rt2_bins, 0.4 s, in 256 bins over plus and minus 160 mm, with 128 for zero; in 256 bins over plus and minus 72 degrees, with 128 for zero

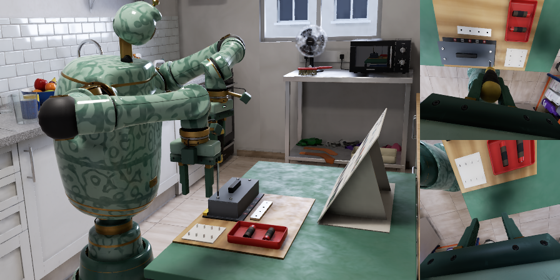R 417 -338 178, 0 1 -100, 99 -11 0, 50. L 397 -80 228, -1 -2 -100, -26 -97 3, 29. Base. Camera 768 -1375 568, -28 93 -24, 96 28 -3

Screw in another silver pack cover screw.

0 128 128 128 128 128 128 139 128 127 128 130 129 219 255 128 128 128
